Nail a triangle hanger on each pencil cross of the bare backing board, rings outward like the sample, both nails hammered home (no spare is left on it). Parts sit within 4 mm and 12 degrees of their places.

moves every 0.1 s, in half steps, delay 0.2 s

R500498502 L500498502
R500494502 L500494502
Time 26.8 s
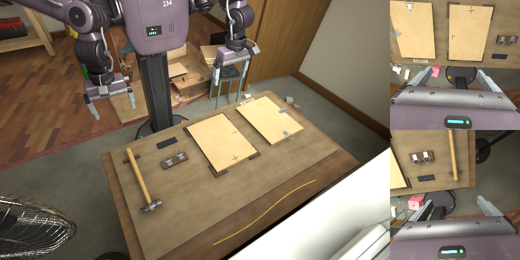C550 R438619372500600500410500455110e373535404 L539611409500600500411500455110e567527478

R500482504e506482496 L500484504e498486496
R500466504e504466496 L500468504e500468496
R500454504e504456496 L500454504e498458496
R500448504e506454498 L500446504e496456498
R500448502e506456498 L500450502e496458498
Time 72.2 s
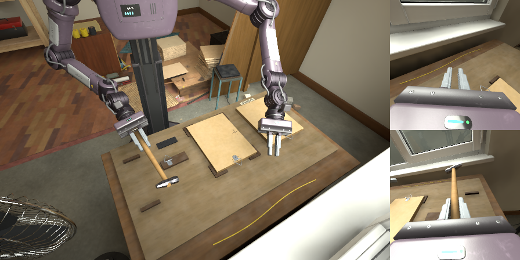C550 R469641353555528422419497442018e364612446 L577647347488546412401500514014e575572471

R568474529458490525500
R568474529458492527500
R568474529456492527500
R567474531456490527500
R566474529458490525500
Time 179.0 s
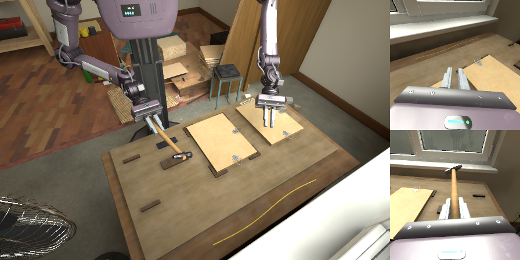C550 R478640371554524419421479442018e373615455 L581647382488546412401500514014e579555489

R575476561458490527500
R577476561458490525500
R577476561456490525500
R575476561456490525500
R575478561458490525500
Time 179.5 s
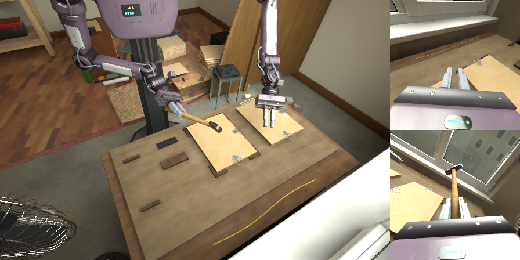C550 R500634388557505418438438453018e388618456 L581647382488546412401500514014e579555489

R571478559460490523500e556504485
R555482547470492519500
R535488531480496512500
R516492516488498504500
hold
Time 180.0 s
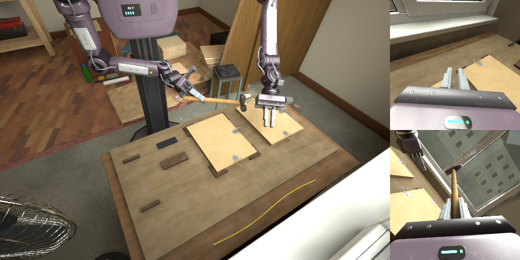C550 R519629403565491424459412476018e401619454 L582647382488546412401500514014e579555489

hold
hold
R498498498500500498500
R494524500504500506500
R480650520519496542500
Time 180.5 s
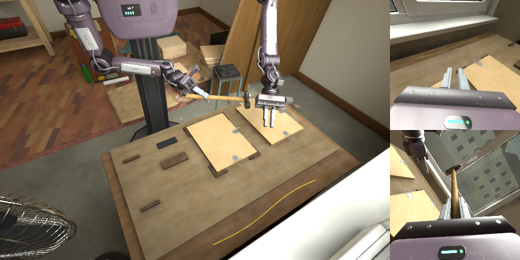C550 R520629403565490425459412477018e401619454 L581647382488545412401500514014e579555489

R465736535531494567500
R488544510506498512500
R524302474475504442500e508502478
R522308472477504444500
R502452494492502484500
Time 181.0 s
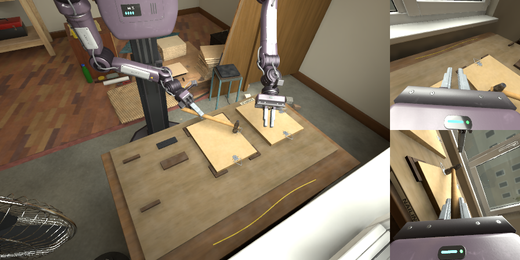C550 R518646405567507426476408469018e400619454 L581647382488545412401500514014e579555489

R480642522515498540500
R463734537529494569500
R486544512504498512500
R522302474475504440500e508502480
R522308472479504444500e514502478
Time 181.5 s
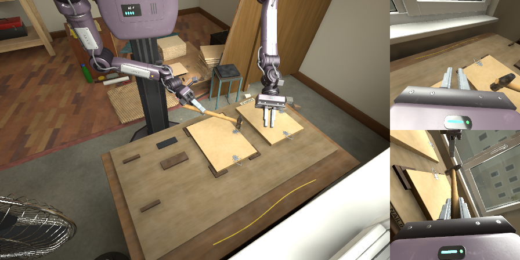C550 R516658407565518427486407465018e400619456 L581647382488545412401500514014e579555489

R502454494494502486500e508502494
R480640522515498540500e496500512
R465734537529494567500
R488544510504498510500
R522302472475504442500
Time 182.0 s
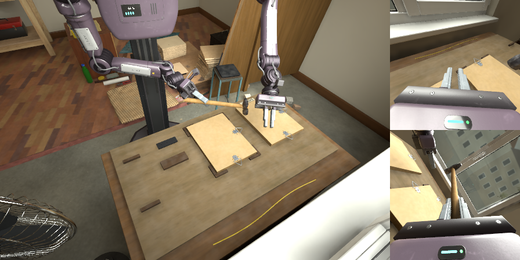C550 R516657407566519427486408464018e400619456 L581647382488546412401500514014e579555489

R522306472477504446500
R502452494492502486500
R480640522515498538500
R465734537529494567500
R488546512506498512500e498500498
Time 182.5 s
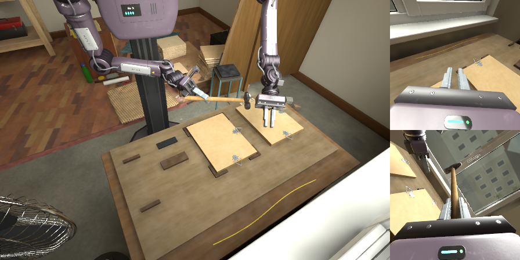C550 R520635403566496425465410474018e400619456 L581647382488546412401500514014e579555489

R522304474475504442500e508502476
R522306472477504444500
R502450494492502484500
R480638522515498538500
R465732537529494567500
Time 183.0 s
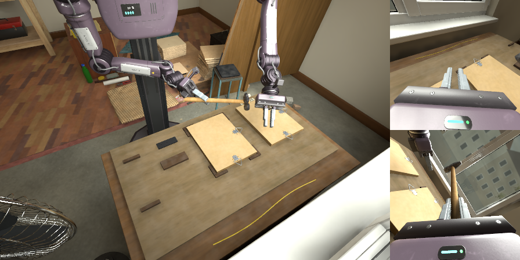C550 R520632403565493425462411475018e401619454 L581647382488546412401500514014e579555489

R488544510506498512500
R522302472475504442500e506502478
R522304472477504444500e512502476
R504426492490502476500
R498486502
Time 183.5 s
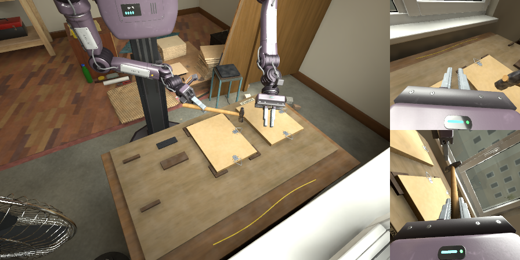C550 R520632403566494425463411474018e401619453 L581647382488545412401500514014e579555489

hold
hold
hold
R494496492502500500500
R488520490506498510500
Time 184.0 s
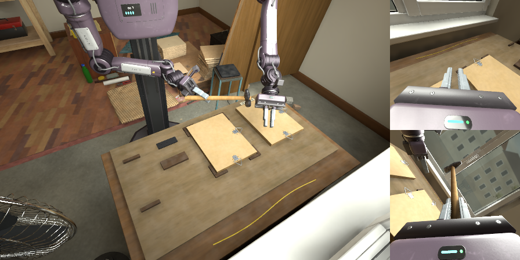C550 R520629403565490425459412476018e401619454 L581647382488545412401500514014e579555489

R472648506519496546500
R460734523525496570500
R488544508504500512500
R528302482479504438500e508502484
R526306480481504442500
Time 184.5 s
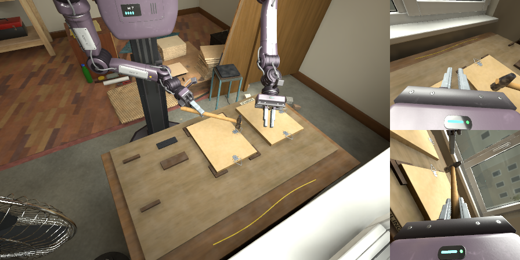C550 R515658404565520426489407465018e399619455 L581647382488546412401500514014e579555489

R502454498494500484500
R476640516513496540500
R460734527523496570500
R486544508502500512500
R528302482479504440500
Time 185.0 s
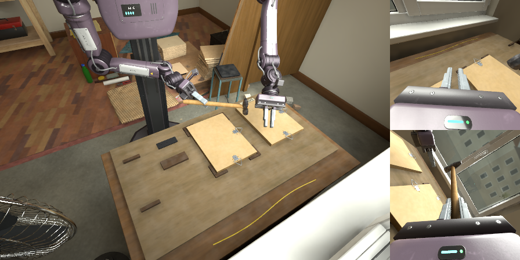C550 R515658404565521427489407464018e399619455 L581647382488546412401500514014e579555489

R526306478481504442500e510502480
R502450496494500484500
R476640516513496540500
R460734527525496568500
R486546508504500512500
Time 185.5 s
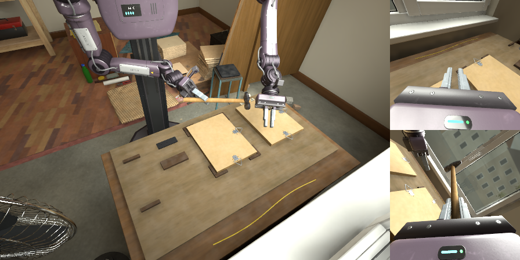C550 R518643402566507426474409469018e399619453 L581647382488546412401500514014e579555489

R530302483479504440500
R528306480481504444500
R502452498494500484500
R476640516513498540500e494500502
R458736525523496570500e502498508
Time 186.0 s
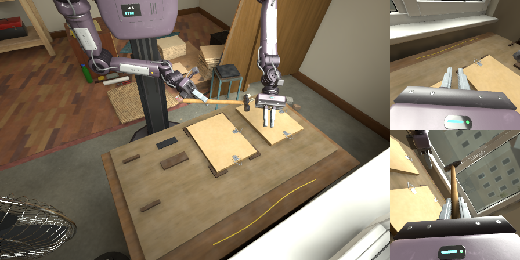C550 R519631401566496425463411473018e400619454 L582647382488545412401500514014e579555489

R486544508504498512500e500498500
R528300482479502438500e506500486
R528304480481504442500e512502486
R502452496494502484500
R478638516513498540500
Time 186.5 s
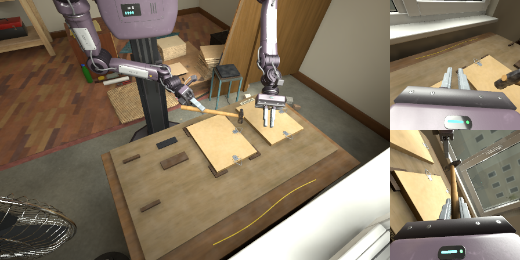C550 R519632401566497425464411472018e400619452 L581647382488545412401500514014e579555489

R460732527523496568500
R486544508504498512500
R528304480479502440500
R528304480481504442500e512502482
R506428496e510500488
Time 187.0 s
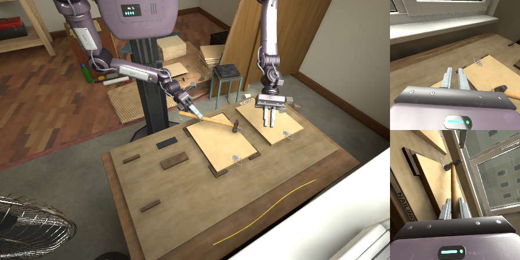C550 R518638402567502425470409471018e399619454 L581647382488545412401500514014e579555489

R498486500496500494500e502500496
Re502500500
hold
hold
R498498500502500500500
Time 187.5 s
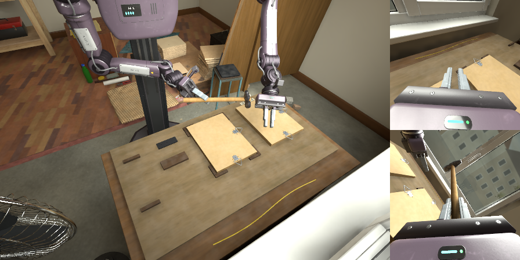C550 R519629401566493425461412474018e400620452 L581647382488546412401500514014e579555489

R494522502506498508500
R474648514517498546500
R456734521523498570500
R486542506504500512500
R532302485481502440500e504500482
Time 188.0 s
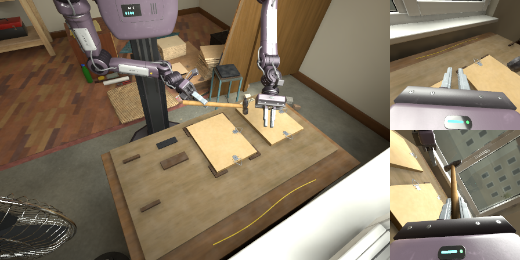C550 R516651402565517426484408465018e399619455 L581647382488546412401500514014e579555489

R530306485483502442500
R502452498494500484500
R474640514511498540500
R456734523521498570500
R486544508504500512500
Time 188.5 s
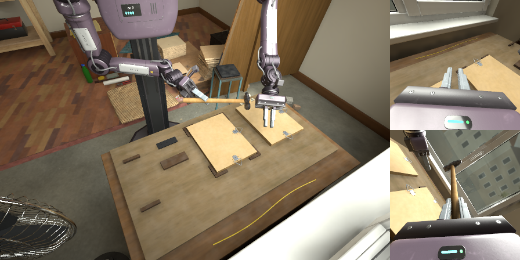C550 R519635401567502425468410470018e398619453 L581647382488546412401500514014e579555489

R532304485481502438500e504502482
R530306483483502442500
R506426496492500476500
hold
hold
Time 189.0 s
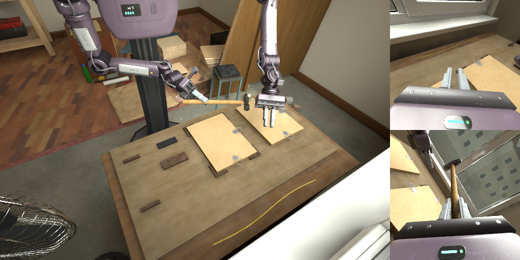C550 R520630401566496425463412471018e399620452 L581647382488546412401500514014e579555489

hold
hold
R500498500500500500500
R498522500504500508500
R476648508515498546500
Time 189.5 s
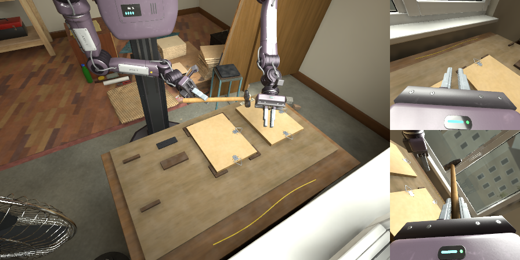C550 R519629401566496425462412472018e399620452 L581647382488545412401500514014e579555489

R454734517521498572500
R484546506502500512500
R532304489483502438500e506500486
R530306489485502442500
R504452500494500484500
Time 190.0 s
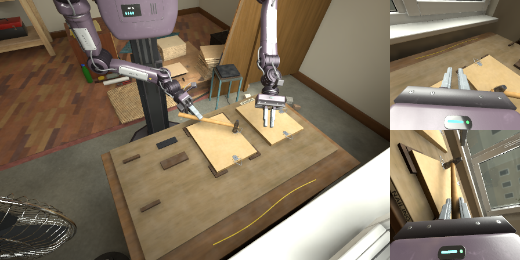C550 R517646401566512426480408466018e399619453 L581647382488545412401500514014e579555489

R474640510509498540500
R454734515521498570500
R486546506504500514500
R532304491483502440500e506502486
R530306489485502440500
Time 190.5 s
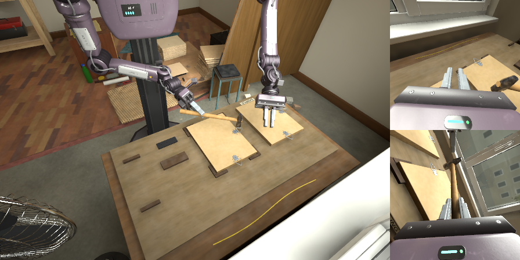C550 R516654402565519427487407464018e398619454 L581647382488546412401500514014e579555489

R508428498
hold
R496496502498500498500
R494498500
R484500492506502494500
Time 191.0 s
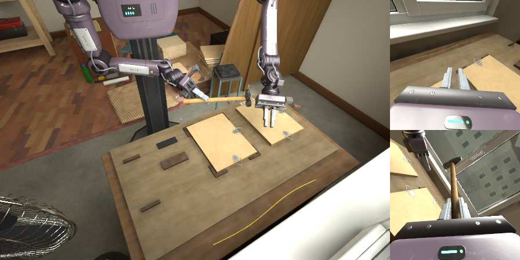C550 R520629400567497425463412470018e399620452 L581647382488545412401500514014e579555489

R470504477514504488500
R451508461526508482500
R435512447534510479500 L496496502
R429514441538510477500 L494488512506498500500
R427516439540512475500 L492480524514498498500
